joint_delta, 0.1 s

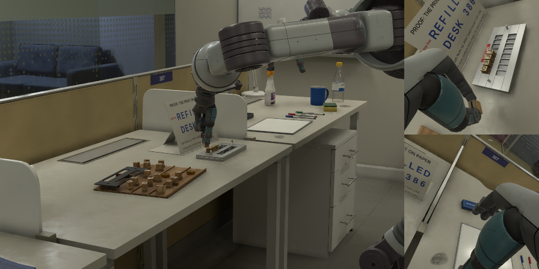R joints 77 55 -34 129 52 -98 51, 647 -248 288, 0 0 -100, 100 0 0, 119, tips 21 -14 152, 30 130 154, 6 130 155. L joints 112 69 -101 115 70 -44 16, 659 283 91, -5 5 -100, -81 59 8, 3, tips 21 -41 153, 24 -73 155, 9 -56 79. Torso joints 419. Base. Camera -602 2032 555, 58 -79 -20, -81 -59 0

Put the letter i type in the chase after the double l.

R499501501499501502499500i500500500 L439429582515349367756497t502486496i502514495m500501500 B500500500
